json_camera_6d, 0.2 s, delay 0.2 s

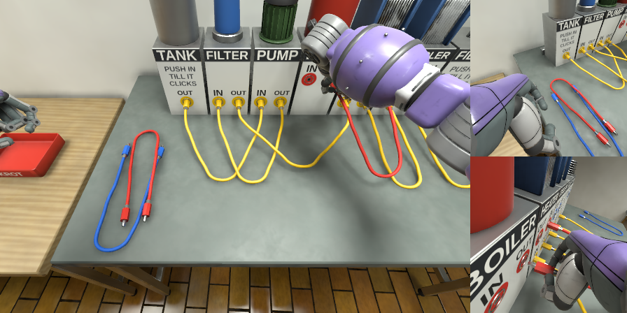R 275 -177 623, -1 33 94, 100 -3 2, 1, tips 17 37 106, 19 61 107, 6 45 63, -10 43 56. L -397 -31 420, 41 75 52, -18 63 -76, 16, tips 17 -25 106, 17 -69 108, 6 -43 74, -10 -40 66. Base. Head 0 52. Camera 503, 0 -62 -79
{"right": {"position": [0.275, -0.177, 0.623], "rotation": [-0.037, -0.943, 0.330, 0.999, -0.032, 0.023], "gripper": 0.001, "thumb": [0.017, 0.037, 0.106], "index": [0.019, 0.061, 0.107], "middle": [0.006, 0.045, 0.063], "ring": [-0.010, 0.043, 0.056]}, "left": {"position": [-0.397, -0.031, 0.420], "rotation": [0.892, -0.218, -0.396, -0.181, 0.630, -0.755], "gripper": 0.016, "thumb": [0.017, -0.025, 0.106], "index": [0.017, -0.069, 0.108], "middle": [0.006, -0.043, 0.074], "ring": [-0.010, -0.040, 0.066]}, "base": [0.000, 0.000, 0.000], "head": [0.000, 0.906]}

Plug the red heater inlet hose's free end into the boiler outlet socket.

{"right": {"position": [0.274, -0.180, 0.626], "rotation": [0.002, -0.947, 0.321, 1.000, 0.001, -0.002], "gripper": 0.000, "thumb": [0.022, 0.060, 0.088], "index": [0.023, 0.037, 0.090], "middle": [0.006, 0.044, 0.063], "ring": [-0.010, 0.042, 0.056]}, "left": {"position": [-0.397, -0.031, 0.420], "rotation": [0.892, -0.218, -0.396, -0.181, 0.630, -0.755], "gripper": 0.016, "thumb": [0.017, -0.025, 0.106], "index": [0.017, -0.068, 0.108], "middle": [0.006, -0.043, 0.074], "ring": [-0.010, -0.040, 0.066]}, "base": [0.000, 0.000, 0.000], "head": [0.002, 0.906]}
